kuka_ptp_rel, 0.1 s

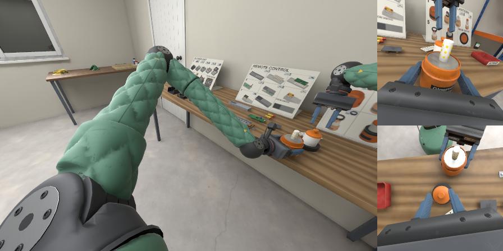R joints 109 17 -111 68 -48 102 -133, 861 -28 124, -44 0 -90, -1 100 0, 40. L joints -66 142 47 129 -16 -53 -56, 750 36 42, 84 -52 -17, -53 -85 0, 83. Torso joints 446. Base. Camera 129 62 426, 62 57 -54, 67 -74 -1

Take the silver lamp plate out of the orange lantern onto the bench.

R: PTP_REL {A1 1.16, A2 1.07, A3 0.13, A4 2.16, A5 0.61, A6 -2.73, A7 6.02}
R: GRIP(35.4)
L: PTP_REL {A1 -0.07, A2 0.03, A3 -0.01, A4 -0.03, A5 -0.05, A6 -0.03, A7 0.01}
L: GRIP(73.4)
